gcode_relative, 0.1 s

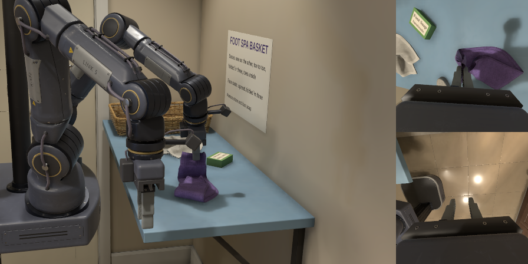R 216 -544 142, 0 0 -100, 0 -100 0, 31. L 460 -41 91, 14 32 -94, -14 -93 -34, 3. Base. Camera 58 -1382 538, 28 92 -26, 96 -28 4

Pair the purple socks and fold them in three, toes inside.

T2 G91 G1 X-4.0 Y-14.5 Z-1.8 A3.5 B-0.5 C-1.6 S0.0
